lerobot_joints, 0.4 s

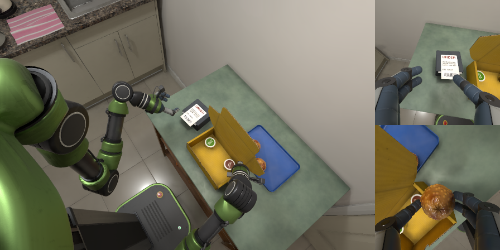R joints -13 -5 127 16 -78 145, 486 -113 991, 21 -6 -98, -68 -73 -10, 57, tips 0 -38 145, 12 37 147, -12 37 146. L joints 39 -15 140 60 -104 65, 430 314 1065, 70 5 -71, 8 -100 0, 59, tips 0 39 145, 12 -37 147, -12 -38 147. Torso joints 688. Base. Camera 223 -109 1830, 25 35 -90, 83 -56 1
{"right_j1.pos": -12.8, "right_j2.pos": -4.6, "right_j3.pos": 126.6, "right_j4.pos": 16.4, "right_j5.pos": -77.9, "right_j6.pos": 145.2, "right_grip.pos": 46, "right_thumb_x.pos": 0.0, "right_thumb_y.pos": -37.7, "right_thumb_z.pos": 145.1, "right_index_x.pos": 11.5, "right_index_y.pos": 37.0, "right_index_z.pos": 146.7, "right_middle_x.pos": -11.5, "right_middle_y.pos": 36.6, "right_middle_z.pos": 146.4, "left_j1.pos": 39.1, "left_j2.pos": -15.3, "left_j3.pos": 140.3, "left_j4.pos": 59.6, "left_j5.pos": -104.2, "left_j6.pos": 65.4, "left_grip.pos": 47, "left_thumb_x.pos": 0.0, "left_thumb_y.pos": 38.8, "left_thumb_z.pos": 145.1, "left_index_x.pos": 11.5, "left_index_y.pos": -37.5, "left_index_z.pos": 146.5, "left_middle_x.pos": -11.5, "left_middle_y.pos": -37.5, "left_middle_z.pos": 146.8, "t1.pos": 688.2, "forward.pos": 0.0, "left.pos": 0.0, "turn_left.pos": 0.0}

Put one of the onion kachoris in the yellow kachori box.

{"right_j1.pos": -32.8, "right_j2.pos": 5.2, "right_j3.pos": 114.2, "right_j4.pos": -3.4, "right_j5.pos": -75.8, "right_j6.pos": 158.7, "right_grip.pos": 34, "right_thumb_x.pos": 0.0, "right_thumb_y.pos": -34.5, "right_thumb_z.pos": 144.7, "right_index_x.pos": 11.5, "right_index_y.pos": 34.2, "right_index_z.pos": 146.4, "right_middle_x.pos": -11.5, "right_middle_y.pos": 33.8, "right_middle_z.pos": 146.0, "left_j1.pos": 39.2, "left_j2.pos": -15.4, "left_j3.pos": 140.3, "left_j4.pos": 59.7, "left_j5.pos": -104.3, "left_j6.pos": 65.3, "left_grip.pos": 47, "left_thumb_x.pos": 0.0, "left_thumb_y.pos": 38.3, "left_thumb_z.pos": 145.1, "left_index_x.pos": 11.5, "left_index_y.pos": -37.2, "left_index_z.pos": 146.4, "left_middle_x.pos": -11.5, "left_middle_y.pos": -37.3, "left_middle_z.pos": 146.6, "t1.pos": 688.2, "forward.pos": 0.0, "left.pos": -0.1, "turn_left.pos": 0.0}
